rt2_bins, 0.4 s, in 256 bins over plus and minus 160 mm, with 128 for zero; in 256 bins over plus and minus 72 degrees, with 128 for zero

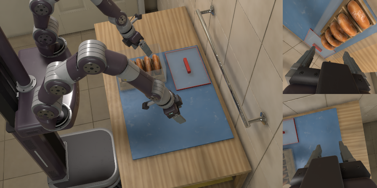R 551 -246 190, 42 0 -91, 1 -100 0, 60. L 463 140 183, 39 -9 -92, -49 82 -29, 94. Base. Camera 365 -935 1392, 3 56 -83, 98 -17 -8

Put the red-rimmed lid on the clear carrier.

0 128 128 128 128 128 128 93 171 123 132 167 116 88 0 128 128 128
